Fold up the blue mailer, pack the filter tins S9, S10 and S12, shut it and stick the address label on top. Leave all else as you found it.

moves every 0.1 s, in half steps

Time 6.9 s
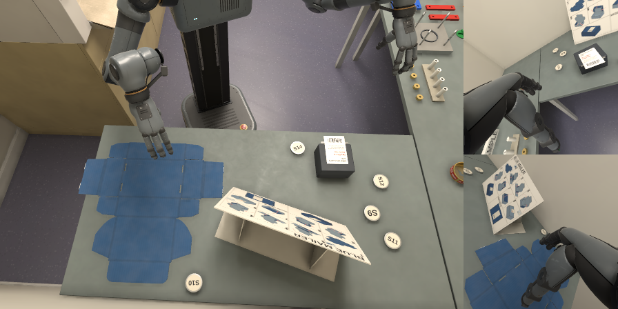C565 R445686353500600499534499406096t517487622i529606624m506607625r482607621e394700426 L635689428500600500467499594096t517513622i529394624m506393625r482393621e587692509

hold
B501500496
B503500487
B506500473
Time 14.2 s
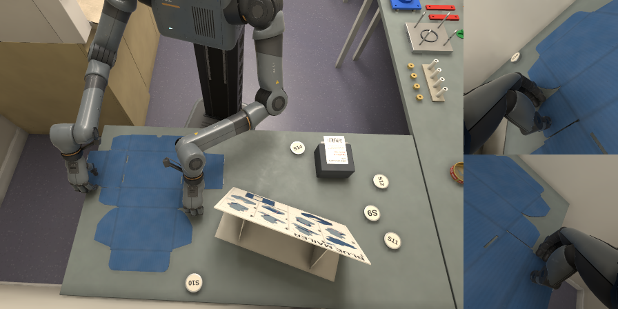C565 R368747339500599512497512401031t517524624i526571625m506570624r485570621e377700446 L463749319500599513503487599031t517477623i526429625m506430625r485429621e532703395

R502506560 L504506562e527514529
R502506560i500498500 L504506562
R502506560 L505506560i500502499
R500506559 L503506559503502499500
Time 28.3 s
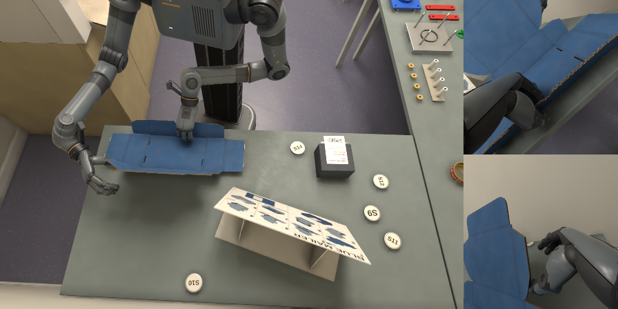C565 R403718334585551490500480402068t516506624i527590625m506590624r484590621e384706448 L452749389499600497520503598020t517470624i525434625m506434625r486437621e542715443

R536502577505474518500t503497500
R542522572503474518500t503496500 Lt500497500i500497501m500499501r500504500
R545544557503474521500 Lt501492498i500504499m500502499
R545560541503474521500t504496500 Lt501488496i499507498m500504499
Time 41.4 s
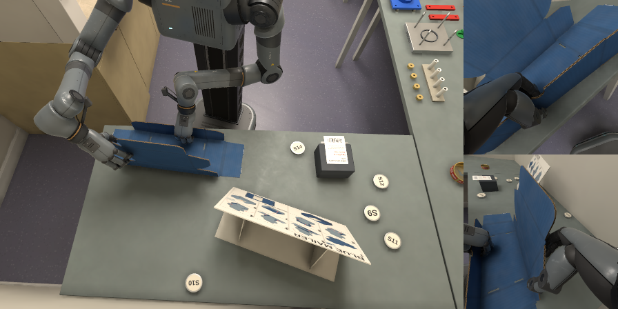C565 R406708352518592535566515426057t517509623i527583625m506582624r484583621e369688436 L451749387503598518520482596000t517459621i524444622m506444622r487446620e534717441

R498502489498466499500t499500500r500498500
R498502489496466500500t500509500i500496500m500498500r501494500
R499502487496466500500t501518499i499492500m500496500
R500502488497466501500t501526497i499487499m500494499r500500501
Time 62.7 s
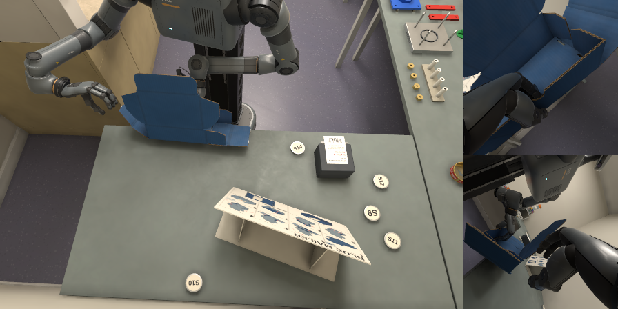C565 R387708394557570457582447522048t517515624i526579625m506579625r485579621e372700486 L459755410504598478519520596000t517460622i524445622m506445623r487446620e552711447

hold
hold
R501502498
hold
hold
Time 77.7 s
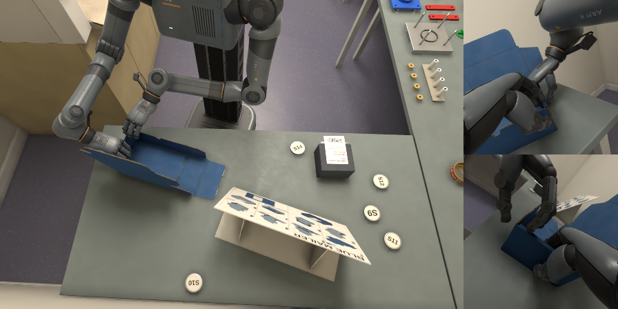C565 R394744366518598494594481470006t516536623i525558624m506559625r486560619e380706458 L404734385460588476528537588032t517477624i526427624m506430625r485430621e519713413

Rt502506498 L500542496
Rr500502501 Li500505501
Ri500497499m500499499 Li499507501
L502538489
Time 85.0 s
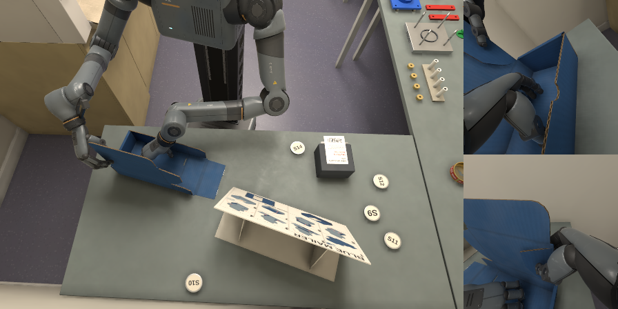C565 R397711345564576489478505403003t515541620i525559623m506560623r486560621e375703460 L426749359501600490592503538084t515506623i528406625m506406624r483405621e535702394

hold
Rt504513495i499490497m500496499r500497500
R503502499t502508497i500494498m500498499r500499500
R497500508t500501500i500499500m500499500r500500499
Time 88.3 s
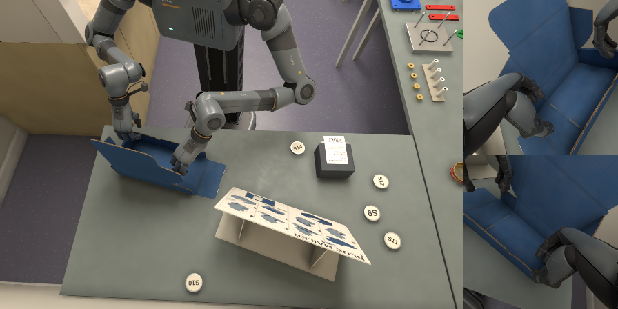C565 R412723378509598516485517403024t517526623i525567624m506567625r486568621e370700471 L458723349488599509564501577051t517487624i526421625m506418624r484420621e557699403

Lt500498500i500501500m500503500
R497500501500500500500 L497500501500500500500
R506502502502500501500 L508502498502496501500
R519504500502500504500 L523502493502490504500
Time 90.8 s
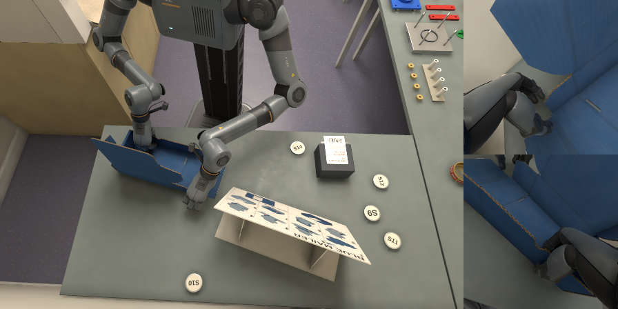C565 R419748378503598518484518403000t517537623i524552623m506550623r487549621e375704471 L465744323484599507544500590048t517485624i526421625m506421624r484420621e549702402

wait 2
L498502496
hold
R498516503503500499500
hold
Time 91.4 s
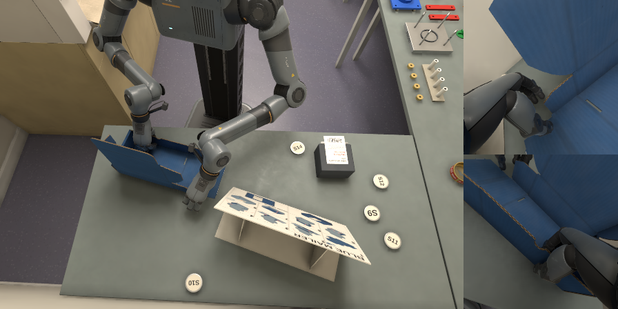C565 R419748378504598517484518403000t517538623i524552623m506551623r487549621e375704471 L464744323484599507544500590048t517485624i526421625m506421624r484420621e549703402

hold
L501510524502504501500
L502516549503508499500
L509512558501510498500
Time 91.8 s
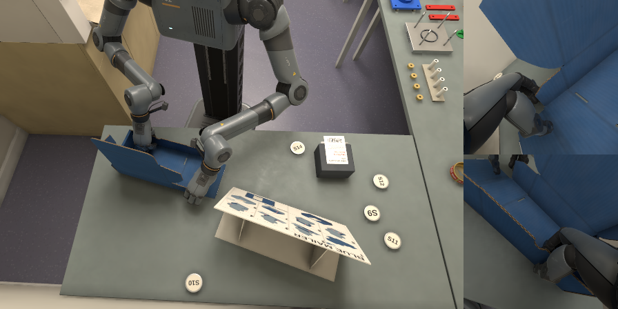C565 R419748378504598517484518403000t517538623i524552623m506551623r487549621e375704471 L465746330485598509548500588048t517485624i526421625m506421624r484420621e551703405

L513504554500514500500
L512502541493530503500
L509502527487544506500
L504502517486552508500i500502500
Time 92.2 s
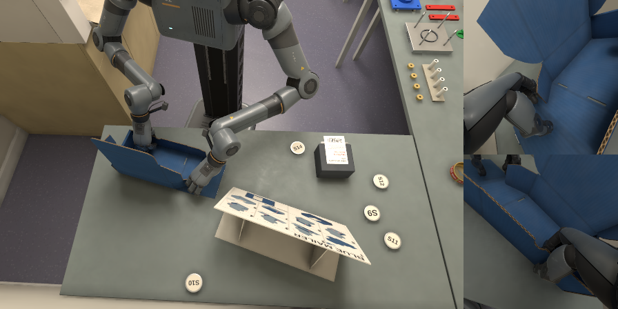C565 R419748378504598517484518403000t517538623i524552623m506551623r487549621e375704471 L467746339484599505568507573049t517485624i527420625m506421624r484420621e561700409

L502500511486552508500
L501498503486552510500i500503500
L499498502486552510500
L496498500486552510500
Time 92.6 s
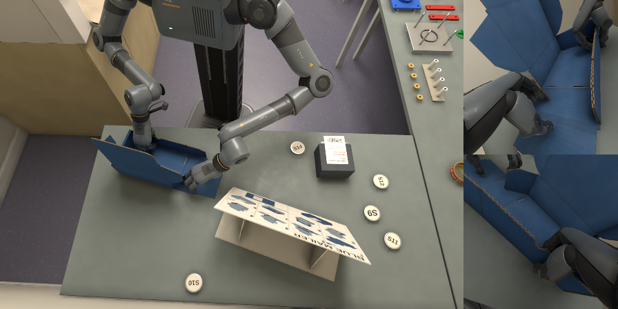C565 R419748378503598517484518403000t517538623i524552623m506551623r487549621e375704471 L467746340478598501590519538048t517485624i526422625m506421624r484420621e568689402

L491498499489554510500
L487496499491554511500
L482494503491554511500
L472492506492552509500i500499500
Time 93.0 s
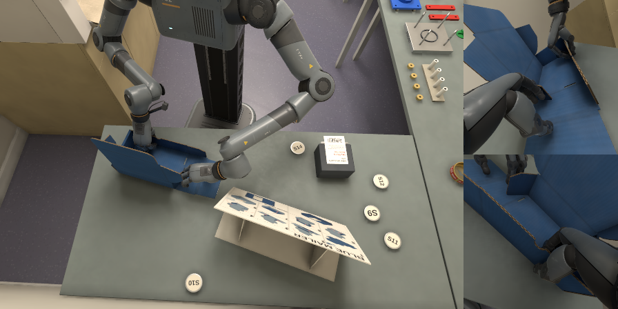C565 R419748378503598517484518403000t517538623i524552623m506551623r487549621e375704471 L464745340472596504596528498047t517485624i526423625m506421624r484420621e566683392

L462490511492550505500
L452490524494540494500i500498500
L444494533495526482500
L440496528484512480500
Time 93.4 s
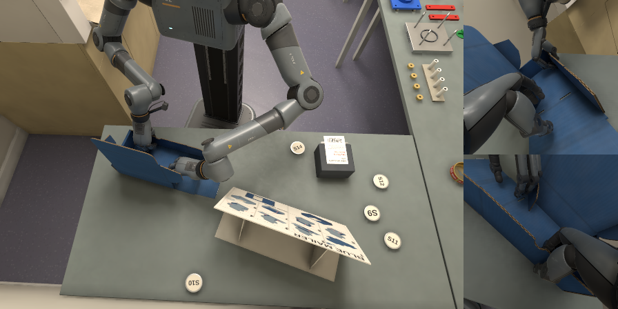C565 R419748378503598517484518403000t517538623i524552623m506551623r487549621e375704471 L453743346479598505594521472048t517485624i526421625m506421624r485422621e556684385

L441498515474500486500
L452500498473496497500
L469496485481496504500
L503472499502500501500r500498500
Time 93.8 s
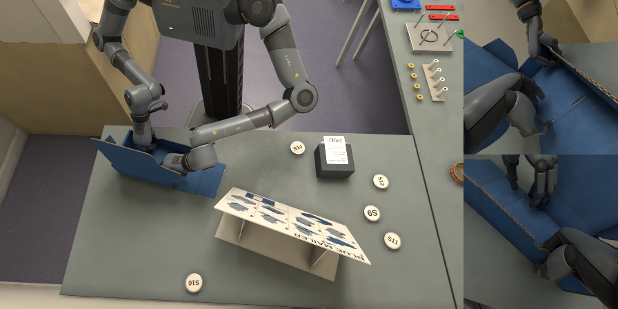C565 R419748378504598517484518403000t517538623i524552623m506551623r487549621e375704471 L445742346482598489595514471048t517485624i526421625m506421624r485421621e552684383

L531444522518500497500
L546434539520484494500
L549438550514466492500
L542462553510452492500r500501500
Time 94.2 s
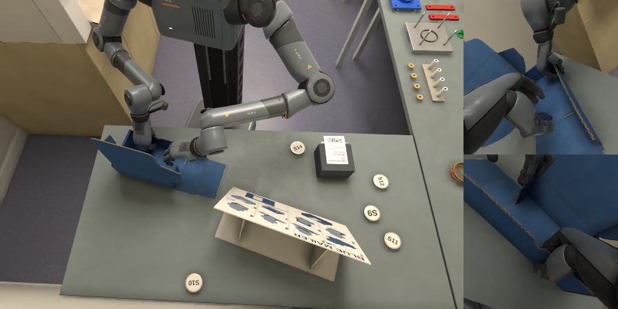C565 R419748378504598517484518403000t517538623i524552623m506551623r487549621e375704471 L455728355487599498599513489048t517485624i526421625m506421624r484420621e563678386

L536488551511444493500
L529500544514442497500
L521508534513446499500
L512538522508464498500
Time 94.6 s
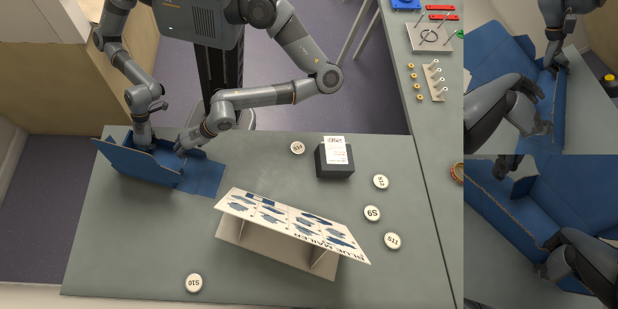C565 R419748378504598517484518403000t517538623i524552623m506551623r487549621e375704471 L461729364490599502595509530048t517485624i526421625m506421624r485421621e573680398

L505564508
L499564497501514498500
L497550493500536500500
L494528487500550500500
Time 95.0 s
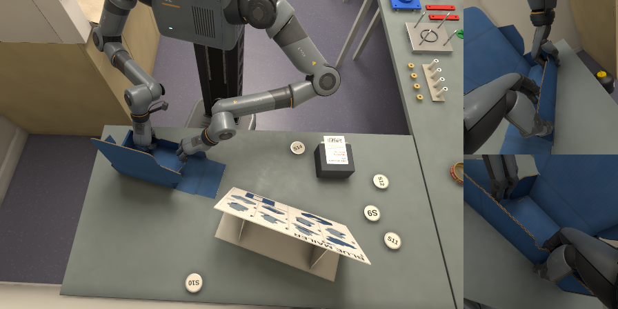C565 R419748378503598517484518403000t517538623i524552623m506551623r487549621e375704471 L461741364491599504598508516048t517485624i526421625m506421624r485421621e571683399

L489510484500556500500e471466437
L479500484500556500500
L470500488502554501500
L456496495503542507500
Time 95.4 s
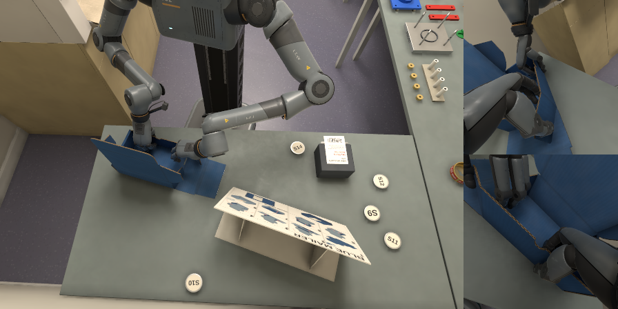C565 R419748378503598517484518403000t517538623i524552623m506551623r487549621e375705471 L456742362492599508596510476050t517487624i526421625m506421624r485421621e563678386

L443494504506526513500r500502500
L445494505514512523500t500493500i500503500m500502500r501506500
L454494502522502533500t500485498i499507499m500504499
L464498505530498538500t502476496i499512498m500506499
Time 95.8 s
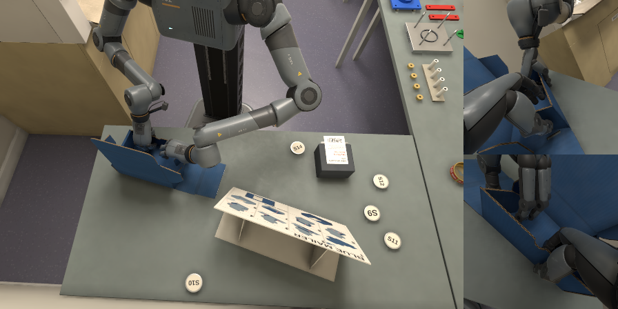C565 R419748378503598517484518403000t517538623i524552623m506551623r487549621e375705471 L445740364473594521590532471039t517481623i526426624m506424624r485426621e555684384

L469500509531496541500t502477495i499511498m500505499
L476506520528496542500t502483496i499508499m500504499
L486504526521496537500t501488497i500506499m500505499
L510484504498490525500t500501501i500498501m500499501r500496500
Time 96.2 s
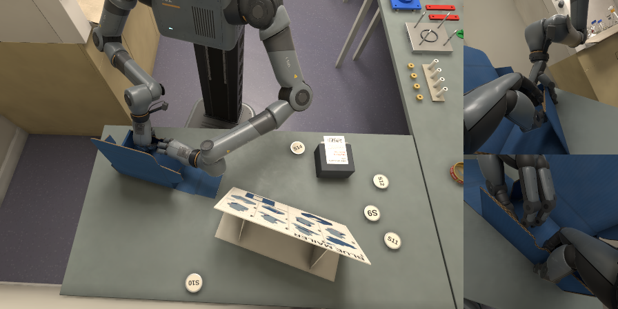C565 R419748378504598517484518403000t517538623i524552623m506551623r487549621e375704471 L440739368447578534577561482012t517461619i525436623m506430623r485426621e551695392

L534464472478484512500t500521504i501485502m500488502r499489500
L557456463479490503500t500531504i502475502m500482501r499486500
L572460468489500498500t500532502m500484500r499488500e552462504
L581470469497504493500t499519501i501489500e547458501
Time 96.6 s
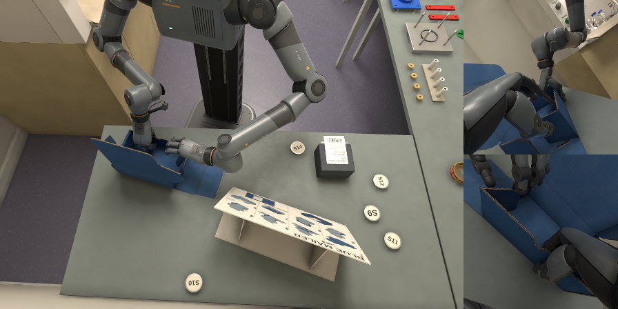C565 R419748378504598517484518403000t517538623i524552623m506551623r487549621e375704471 L454730360444580521577560478064t517493624i527412625m506412624r484412621e563690397

L586482469499504490500t499508500e542462505
L586494472498502492500e539468510
L585502474497502493500
L584512475497500493500
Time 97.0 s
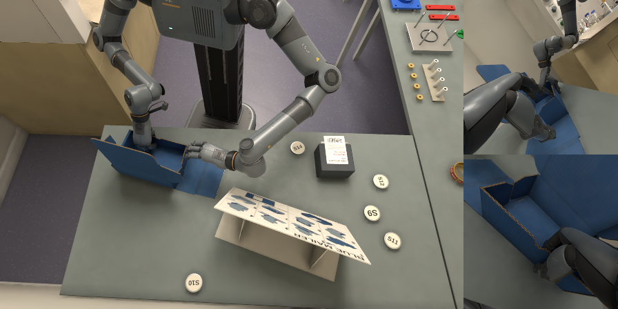C565 R419748378504598517484518403000t517538623i524552623m506551623r487549621e375704471 L473729355449584520580555475070t517497624i527410625m506410624r484410621e572683399

L583518477495498492500
L581526480494498494500
L575530483493498496500
L545522488
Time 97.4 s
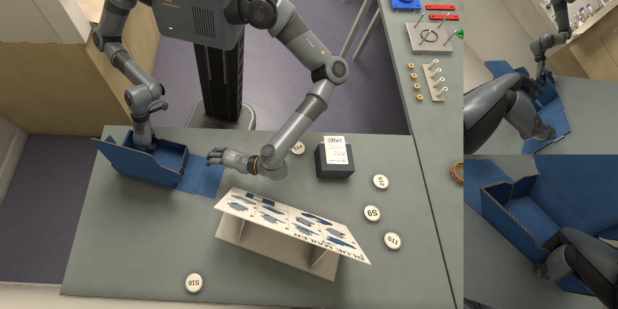C565 R419748378503598517484518403000t517538623i524552623m506551623r487549621e375704471 L490734351452586515582551474070t517497624i527410625m506410624r484410621e577680404

L513508494499498497500e506492499
hold
hold
R498492503 L496526500
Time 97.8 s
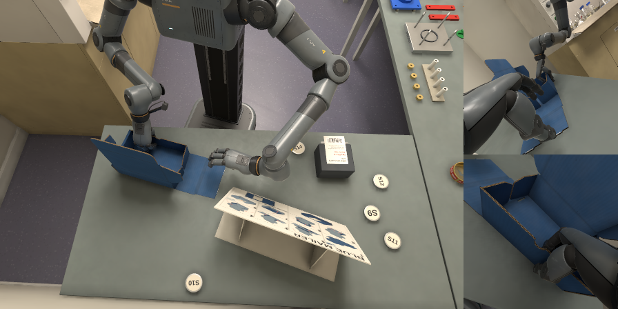C565 R419748378504598518484518403000t517538623i524553623m506551623r487549621e375705471 L491735351452587514583550475070t517497624i527410625m506410624r484410621e578679404

R499466502 L493548500
R498444496t503526488m500492496r500497498e489490484 L480544506
R499442497e488488481 L466530512
R500466500 L463514514
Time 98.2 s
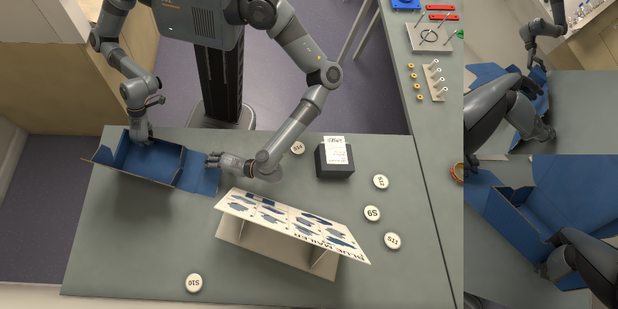C565 R419738378503598518484519403000t517539622i524554623m506552624r487550621e374703469 L485744352452587515583550475070t517496624i527410625m506410624r484410621e574684403

R500488500t503524490r500496498 L464504513
L462502511
R500504500502500501500 L466502509
R501528503506500499500 L479498508
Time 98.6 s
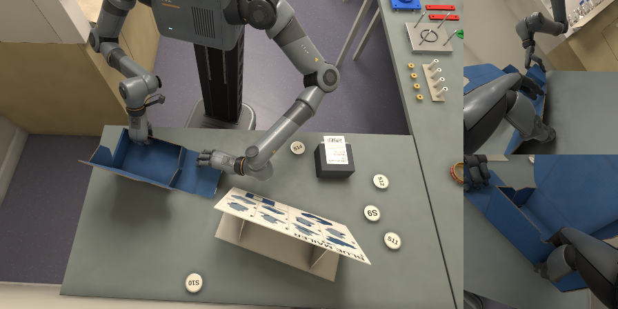C565 R419738378503598520484520403000t517539623i524554624m506552624r487549621e373703468 L478744354453587515583549475072t516498623i527410625m506410624r484410621e572686403

R503552507508500498500 L492494505
R505560508503500499500 L499490502t501498501
R504554505493500503500 L498486499501500503500i500501500m500502501r500501500
R501532503492500502500 L492470495503500507500t500494500m500501500r500505500e502492494
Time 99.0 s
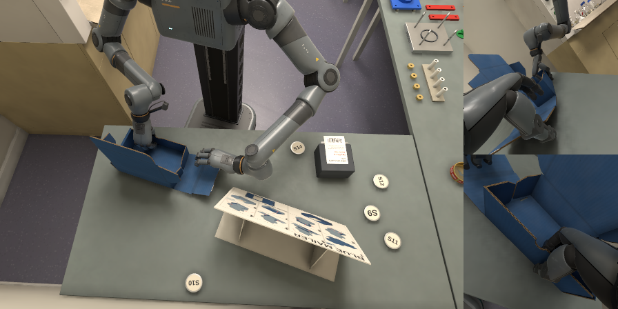C565 R419748379503598518484519403000t517538623i524552623m506550623r487547620e375704471 L477741355451586515582551475070t517497624i527411625m506411625r484411621e572685403

R501516503t504526488m500494497 L483450489504500512500t500488500i500505500m500503500
L475440487504500517500t501479499i499509500m500505499
R501516503 L470436488506500520500t500480499i499510500m500505500
L461436490508500521500t501483498i500508500m500504500
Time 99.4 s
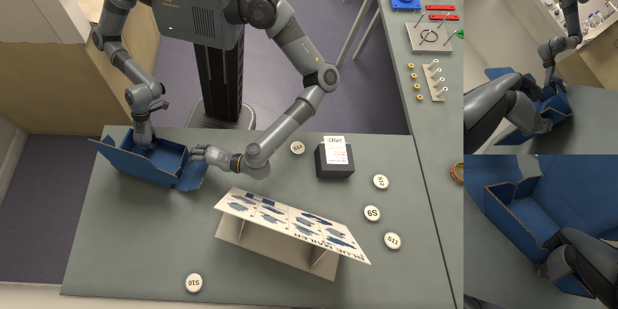C565 R419748379503598517484518403000t517538623i524553623m506550623r487547620e375704472 L472727353440578518575562478044t518479623i527420625m506416624r484415621e571685401

L450438492508500521500t499506500i500500499r500503500
L438446496506500520500t499512500m500503500r500504500e473514483
L426456501505500518500i500499500m500504500r500505500e468516480
L417470507504500512500t499506500e462518478
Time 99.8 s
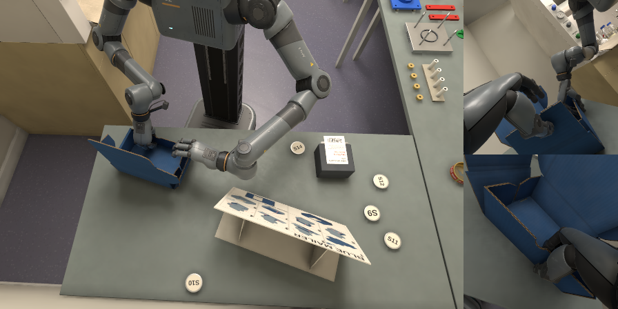C565 R419748379503598517484518403000t517537623i524552623m506550623r487547620e375704472 L457715353430568521565573480053t517489623i527420624m506419624r484420621e566688398

L414484512503500507500t499502500e460518477
L420500514t499500500
L430514513t499498500
L443524511498500496500t499497500
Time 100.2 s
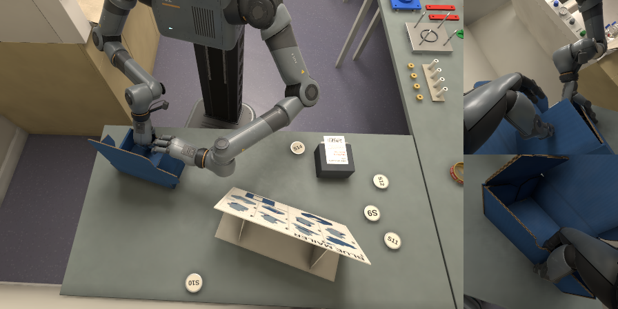C565 R419748379503598517484518403000t517538623i524552623m506550623r487547620e375704472 L441716356429567522565574481054t517491623i526421625m506420624r485420621e557692394

L462526507497500493500t499495500
L514508490499500497500t500494500
L566486471501500503500e536484511
L600486462t500498500e549478517
